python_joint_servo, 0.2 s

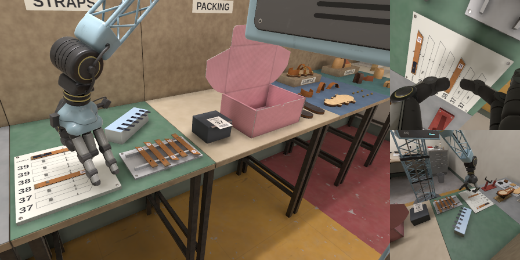R joints 12 85 49 104 66 -45 91, 646 304 88, 22 10 -97, -94 -23 -24, 19, tips 0 -22 158, 30 123 158, 0 20 160, -30 125 157. Torso joints 784. Base. Camera 12 442 496, 64 -60 -49, -66 -75 5
arm.servo_j([0.214, 1.485, 0.863, 1.819, 1.147, -0.793, 1.586])
arm.gripper.move(0.019)
arm.move_thumb(0.000, -0.022, 0.158)
arm.move_index(0.030, 0.123, 0.158)
arm.move_middle(0.000, 0.020, 0.160)
arm.move_ring(-0.030, 0.125, 0.157)
torso.move(0.784)
base.move(0.000, 0.000, 0.000)

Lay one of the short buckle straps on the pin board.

arm.servo_j([0.283, 1.434, 0.813, 1.965, 0.876, -0.791, 1.585])
arm.move_index(0.030, 0.125, 0.157)
arm.move_middle(0.000, 0.021, 0.160)
arm.move_ring(-0.030, 0.124, 0.158)
